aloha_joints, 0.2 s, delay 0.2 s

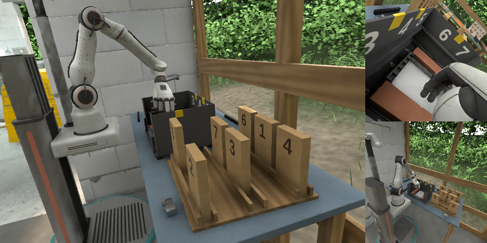R joints -20 13 123 -56 79 104, 462 23 103, -11 3 -99, 1 -100 -3, 58, tips 21 26 177, 33 105 178, 9 106 178, -14 59 84, -31 57 76. Torso joints 470. Base. Camera 272 -1166 475, 21 92 -32, 96 -26 -11
[-0.346, 0.229, 2.140, -0.984, 1.380, 1.822, 0.43, 0.021, 0.026, 0.177, 0.033, 0.105, 0.178, 0.009, 0.106, 0.178, -0.014, 0.059, 0.084, -0.031, 0.057, 0.076, 0.470, 0.000, 0.000, 0.000]

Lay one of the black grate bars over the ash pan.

[-0.371, 0.056, 2.056, -1.047, 1.675, 1.578, 0.22, 0.022, 0.045, 0.175, 0.033, 0.090, 0.177, 0.009, 0.092, 0.177, -0.014, 0.057, 0.092, -0.030, 0.056, 0.083, 0.470, 0.000, 0.000, 0.001]
